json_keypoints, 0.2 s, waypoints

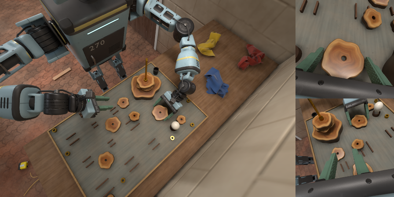R 423 -195 204, 18 68 -71, 97 -24 1, 36. L 576 18 30, -7 -71 -71, -100 9 0, 94. Base. Camera 706 -228 794, -29 29 -91, 64 76 4
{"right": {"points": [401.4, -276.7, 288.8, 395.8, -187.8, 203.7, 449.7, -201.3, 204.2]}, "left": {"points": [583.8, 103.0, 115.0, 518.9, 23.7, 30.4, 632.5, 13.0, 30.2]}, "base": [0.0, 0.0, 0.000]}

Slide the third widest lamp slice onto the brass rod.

{"right": {"points": [401.5, -276.8, 288.8, 395.9, -187.9, 203.7, 449.9, -201.5, 204.2]}, "left": {"points": [583.4, 103.1, 122.4, 523.6, 23.2, 37.7, 627.7, 13.5, 38.0]}, "base": [0.1, 0.0, 0.000]}
